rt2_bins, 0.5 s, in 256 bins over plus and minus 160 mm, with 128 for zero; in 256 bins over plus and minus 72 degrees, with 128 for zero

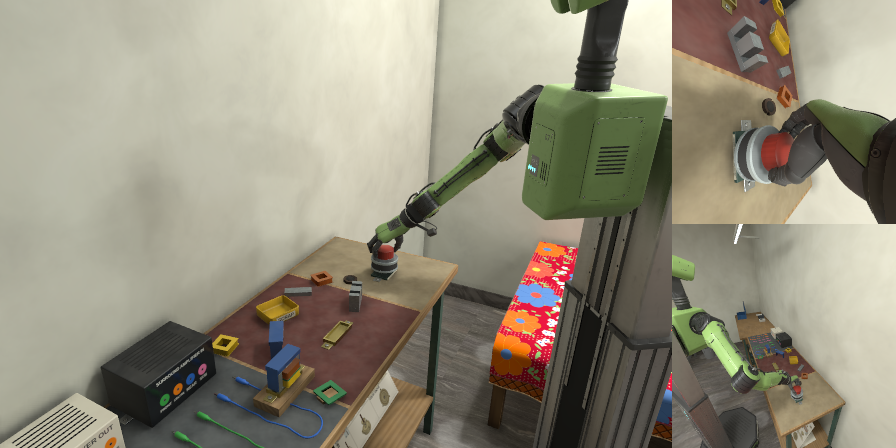R 317 -546 85, 5 -47 -88, 99 15 -3, 52, tips 15 12 124, 24 80 126, 7 79 125, -10 40 60. Camera 623 892 816, -9 -91 -40, -99 11 -1

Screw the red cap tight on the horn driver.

0 129 127 129 130 128 41 156 128 124 129 128 130 128 127 130 128 128 129 127
